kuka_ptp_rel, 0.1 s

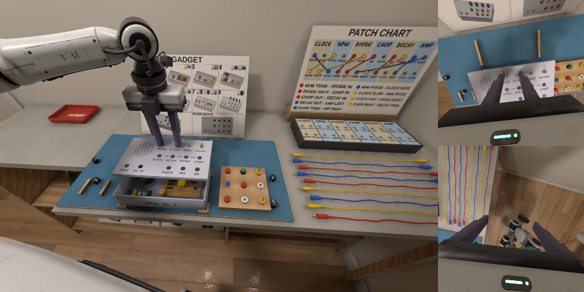R joints 163 79 -128 117 -62 115 -70, 300 -386 254, 0 0 -100, -94 -33 0, 128. L joints 104 56 -94 106 -81 95 -116, 446 271 123, 1 0 -100, 24 -97 0, 43. Torso joints 305. Base. Camera 148 25 457, 68 21 -70, 30 -95 0

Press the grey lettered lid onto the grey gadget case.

L: PTP_REL {A1 -0.70, A2 1.03, A3 -0.17, A4 2.88, A5 -0.58, A6 -0.83, A7 1.78}
L: GRIP(33.3)
